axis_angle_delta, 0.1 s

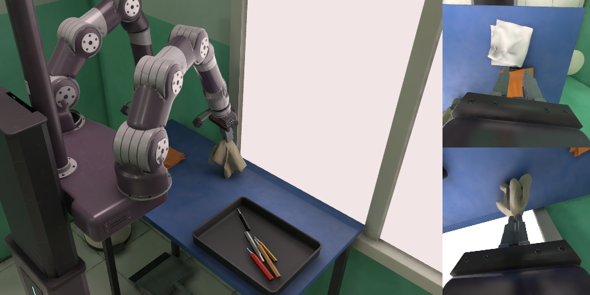R 534 -28 157, 30 0 -95, 9 100 3, 4. L 348 196 131, -17 1 -99, 16 99 -2, 30. Base. Camera -444 -913 1041, 60 56 -58, 69 -72 1

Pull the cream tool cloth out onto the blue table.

right position: -1.1 0.0 -1.8; rotation: 0.20 0.98 -0.05 1.8; gripper: 0.0
left position: 0.0 0.0 0.0
base: 0.0 0.0 0.0
